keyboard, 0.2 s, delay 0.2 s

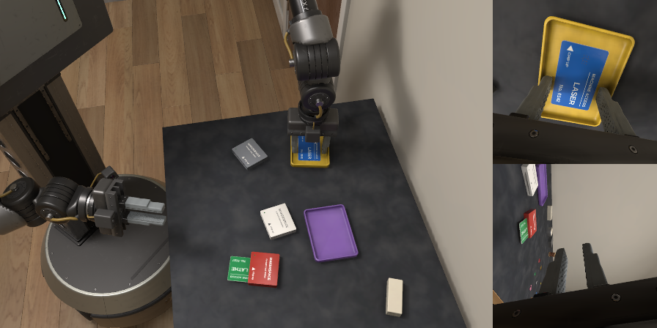R -206 822 465, 99 0 -17, 6 -94 34, 22. L 115 939 706, 0 100 0, 100 0 -6, 60. Camera 955, -3 82 58, 100 4 0

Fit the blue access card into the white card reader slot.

L> x10
